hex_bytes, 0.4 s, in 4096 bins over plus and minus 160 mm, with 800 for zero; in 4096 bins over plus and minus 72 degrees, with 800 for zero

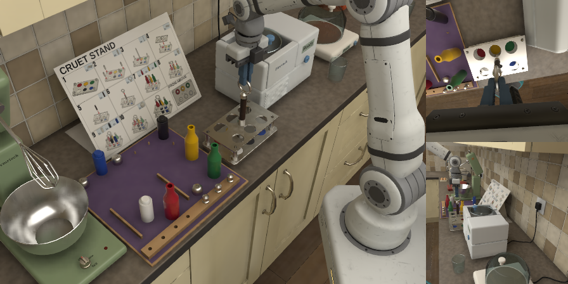R 99 779 1031, 0 100 -1, 76 1 65, 7. Base. Camera 1011, 1 70 71, 100 -1 0

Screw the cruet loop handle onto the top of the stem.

7FF7FB808807812D70FFF800800800
